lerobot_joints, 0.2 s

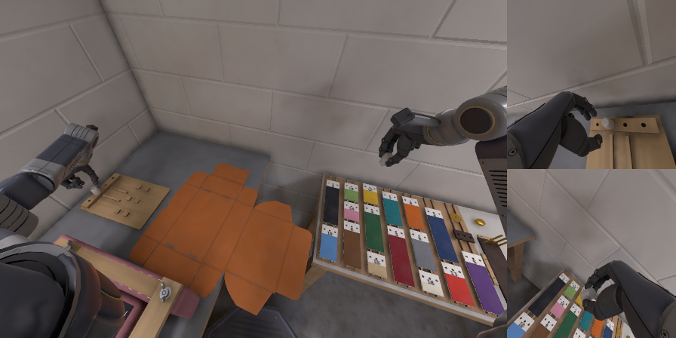R joints 55 73 -53 102 56 -97 28, 521 -284 303, 1 0 -100, 100 -1 1, 15, tips 15 31 124, 24 61 125, 6 60 125, -10 43 56, -22 42 51. L joints 66 77 -91 43 45 -81 94, 440 690 99, 0 -1 -100, 35 -94 1, 35, tips 14 -22 124, 24 -72 126, 6 -72 125, -10 -40 66, -22 -39 60. Torso joints 619. Base. Camera 112 13 658, 66 10 -75, 16 -99 0
{"right_j1.pos": 55.2, "right_j2.pos": 72.8, "right_j3.pos": -52.7, "right_j4.pos": 101.9, "right_j5.pos": 55.8, "right_j6.pos": -96.9, "right_j7.pos": 27.9, "right_grip.pos": 15, "right_thumb_x.pos": 14.7, "right_thumb_y.pos": 30.9, "right_thumb_z.pos": 124.3, "right_index_x.pos": 23.7, "right_index_y.pos": 60.9, "right_index_z.pos": 125.2, "right_middle_x.pos": 6.1, "right_middle_y.pos": 60.0, "right_middle_z.pos": 125.1, "right_ring_x.pos": -10.1, "right_ring_y.pos": 43.3, "right_ring_z.pos": 55.8, "right_little_x.pos": -21.9, "right_little_y.pos": 42.0, "right_little_z.pos": 51.0, "left_j1.pos": 66.2, "left_j2.pos": 77.5, "left_j3.pos": -90.5, "left_j4.pos": 43.3, "left_j5.pos": 44.6, "left_j6.pos": -81.4, "left_j7.pos": 94.2, "left_grip.pos": 37, "left_thumb_x.pos": 14.5, "left_thumb_y.pos": -21.7, "left_thumb_z.pos": 123.9, "left_index_x.pos": 23.9, "left_index_y.pos": -71.6, "left_index_z.pos": 125.6, "left_middle_x.pos": 6.1, "left_middle_y.pos": -72.3, "left_middle_z.pos": 125.1, "left_ring_x.pos": -9.9, "left_ring_y.pos": -39.9, "left_ring_z.pos": 66.1, "left_little_x.pos": -21.6, "left_little_y.pos": -38.6, "left_little_z.pos": 59.7, "t1.pos": 618.8, "forward.pos": 0.0, "left.pos": 0.0, "turn_left.pos": 0.0}

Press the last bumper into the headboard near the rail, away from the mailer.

{"right_j1.pos": 55.3, "right_j2.pos": 72.8, "right_j3.pos": -52.7, "right_j4.pos": 102.0, "right_j5.pos": 55.9, "right_j6.pos": -96.9, "right_j7.pos": 27.9, "right_grip.pos": 0, "right_thumb_x.pos": 16.7, "right_thumb_y.pos": 47.3, "right_thumb_z.pos": 119.2, "right_index_x.pos": 22.1, "right_index_y.pos": 52.3, "right_index_z.pos": 122.3, "right_middle_x.pos": 5.8, "right_middle_y.pos": 52.9, "right_middle_z.pos": 122.1, "right_ring_x.pos": -10.2, "right_ring_y.pos": 43.1, "right_ring_z.pos": 55.7, "right_little_x.pos": -21.5, "right_little_y.pos": 41.9, "right_little_z.pos": 51.2, "left_j1.pos": 63.1, "left_j2.pos": 75.4, "left_j3.pos": -90.1, "left_j4.pos": 36.0, "left_j5.pos": 43.6, "left_j6.pos": -76.8, "left_j7.pos": 92.8, "left_grip.pos": 36, "left_thumb_x.pos": 14.1, "left_thumb_y.pos": -22.1, "left_thumb_z.pos": 123.9, "left_index_x.pos": 24.0, "left_index_y.pos": -71.3, "left_index_z.pos": 124.8, "left_middle_x.pos": 6.0, "left_middle_y.pos": -72.4, "left_middle_z.pos": 125.1, "left_ring_x.pos": -9.9, "left_ring_y.pos": -40.0, "left_ring_z.pos": 65.6, "left_little_x.pos": -21.3, "left_little_y.pos": -38.6, "left_little_z.pos": 59.7, "t1.pos": 618.9, "forward.pos": 0.0, "left.pos": 0.0, "turn_left.pos": 0.0}
